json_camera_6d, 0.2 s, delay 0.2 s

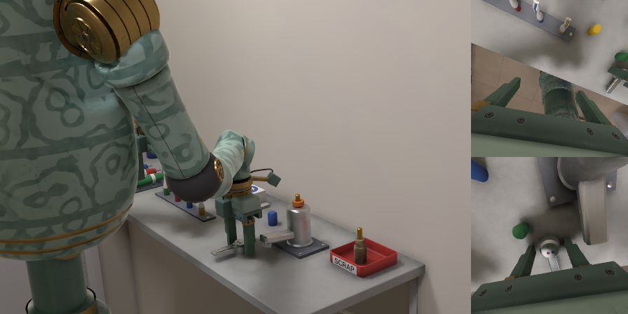R 11 187 1547, 7 95 31, 55 22 -81, 57. L -180 52 1641, 6 95 31, 68 18 -71, 110. Base. Camera 669, -7 -95 -31
{"right": {"position": [0.011, 0.187, 1.547], "rotation": [0.834, -0.228, 0.502, 0.547, 0.223, -0.807], "gripper": 0.057}, "left": {"position": [-0.180, 0.052, 1.641], "rotation": [0.728, -0.254, 0.636, 0.682, 0.183, -0.708], "gripper": 0.110}, "base": [0.000, 0.000, 0.000]}

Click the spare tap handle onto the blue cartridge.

{"right": {"position": [0.011, 0.186, 1.547], "rotation": [0.829, -0.230, 0.509, 0.554, 0.221, -0.802], "gripper": 0.017}, "left": {"position": [-0.180, 0.052, 1.641], "rotation": [0.728, -0.254, 0.636, 0.682, 0.183, -0.708], "gripper": 0.110}, "base": [0.000, 0.000, 0.000]}
